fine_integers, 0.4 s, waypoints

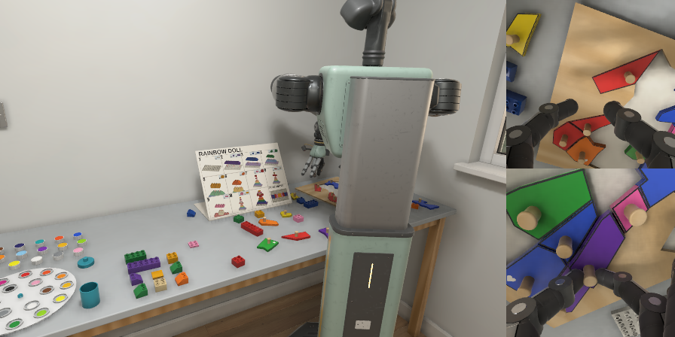R 595 -187 42, 11 -19 -98, 98 20 7, 7, tips 0 -14 145, 23 86 142, 0 11 147, -23 83 143. L 554 43 111, -5 3 -100, 80 -60 -6, 24, tips 0 22 145, 23 -103 129, 0 -20 147, -23 -103 129. Base. Camera -989 345 608, 95 1 -30, 2 -100 3
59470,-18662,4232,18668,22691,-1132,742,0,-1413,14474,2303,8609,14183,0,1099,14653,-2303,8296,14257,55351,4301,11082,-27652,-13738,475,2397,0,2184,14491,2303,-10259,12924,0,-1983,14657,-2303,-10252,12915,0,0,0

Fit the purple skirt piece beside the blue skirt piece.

59498,-18726,3640,18667,22689,-1134,0,0,-867,14264,2303,9071,13788,0,207,14267,-2303,8285,14269,55352,4307,11077,-27649,-13737,479,2394,0,2157,14493,2303,-10254,12938,0,-1950,14658,-2303,-10260,12906,4,-3,2
